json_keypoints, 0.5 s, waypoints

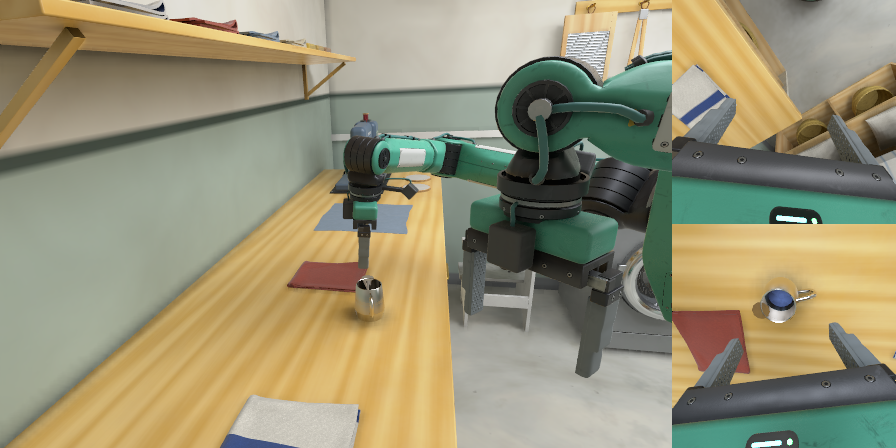R 466 -549 170, 2 -9 -100, 58 81 -6, 103. L 606 -81 285, 0 0 -100, 0 100 0, 110. Camera 928 113 522, -48 -81 -34, -85 53 -5
{"right": {"points": [464.6, -538.0, 289.9, 430.8, -598.5, 174.3, 502.1, -498.6, 166.5]}, "left": {"points": [606.3, -81.2, 405.2, 606.0, -16.0, 285.4, 606.1, -146.0, 285.1]}}

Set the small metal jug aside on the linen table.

{"right": {"points": [467.3, -526.8, 266.6, 408.3, -565.8, 152.8, 521.2, -529.2, 144.0]}, "left": {"points": [606.3, -81.3, 405.2, 606.0, -16.1, 285.3, 606.2, -146.1, 285.1]}}
